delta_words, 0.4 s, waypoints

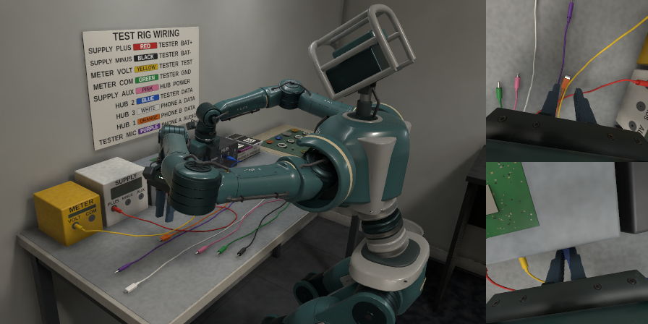R -122 549 1232, -14 99 10, 59 0 81, 11. L -183 537 920, -11 99 -13, -78 0 62, 27. Base. Camera 611, 2 38 92, 100 -4 0

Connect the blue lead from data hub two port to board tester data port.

R left 7 away 5 tipaway 0 close 11 L right 0 B500500500
